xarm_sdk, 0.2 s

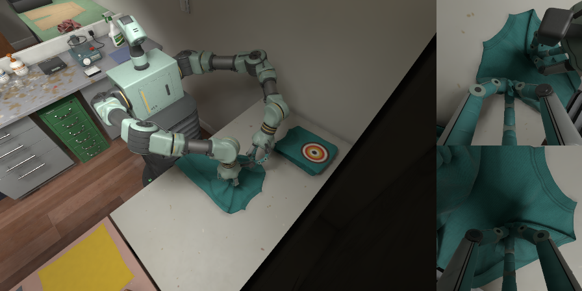R 579 -6 41, -2 7 -100, 33 -94 -8, 0, tips 0 -9 143, 6 4 142, -6 4 142. L 603 111 89, 0 -46 -89, -26 -86 45, 1, tips 0 10 144, 7 -4 143, -7 -4 143. Base. Camera 932 -343 901, -48 39 -78, 68 73 -6
right.set_servo_cartesian([579.5, -5.6, 41.4, -175.7, -0.1, 19.4])
right.set_gripper_position(0)
right.move_thumb(0.0, -9.3, 142.9)
right.move_index(6.4, 4.2, 142.1)
right.move_middle(-5.9, 3.9, 141.5)
left.set_servo_cartesian([603.4, 111.2, 89.0, 153.1, -6.9, -13.1])
left.set_gripper_position(8)
left.move_thumb(0.0, 9.5, 143.5)
left.move_index(7.3, -3.7, 142.7)
left.move_middle(-7.4, -3.7, 142.8)
base.move(0.0, 0.0, 0.0)

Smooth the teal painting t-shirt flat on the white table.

right.set_servo_cartesian([576.6, 4.5, 40.2, -170.6, 0.1, 19.9])
right.set_gripper_position(140)
right.move_thumb(0.0, 12.3, 128.5)
right.move_index(-20.6, -11.7, 117.9)
right.move_middle(20.0, -11.2, 118.4)
left.set_servo_cartesian([603.4, 111.2, 89.1, 153.2, -6.8, -13.2])
left.set_gripper_position(153)
left.move_thumb(0.0, -12.8, 128.2)
left.move_index(-20.8, 11.9, 118.2)
left.move_middle(21.6, 12.2, 116.8)
base.move(-0.1, 0.0, 0.0)
